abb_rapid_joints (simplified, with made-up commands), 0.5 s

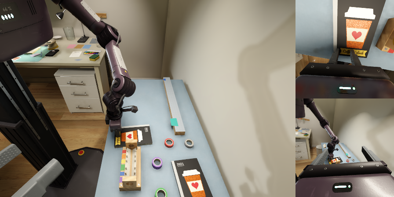R joints -24 108 -42 103 69 62 -105, 363 -320 414, 27 96 -7, 92 -24 32, 110. L joints 39 17 -82 76 -68 -45 -26, 345 42 27, -2 6 -100, 28 -96 -6, 36. Torso joints 920. Base. Camera 547 -402 628, -10 77 -63, 99 16 3
T_ROB_R: MoveAbsJ [-23.8,108.4,-42.1,102.6,69.2,61.7,-105.1], v10, fine, tool0;
T_ROB_R: g_MoveTo 110.0;
T_ROB_L: MoveAbsJ [38.6,17.4,-81.9,76.2,-68.0,-45.3,-26.3], v10, fine, tool0;
T_ROB_L: g_MoveTo 36.2;
Set_torso [920.5];
Set_base [0.0,0.0,0.0];

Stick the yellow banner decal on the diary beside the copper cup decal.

T_ROB_R: MoveAbsJ [-23.8,108.4,-42.2,102.6,69.4,61.8,-105.0], v10, fine, tool0;
T_ROB_L: MoveAbsJ [38.7,18.0,-81.7,78.3,-66.3,-44.9,-27.2], v30, fine, tool0;
T_ROB_L: g_MoveTo 32.2;
Set_base [-0.1,0.2,0.0];
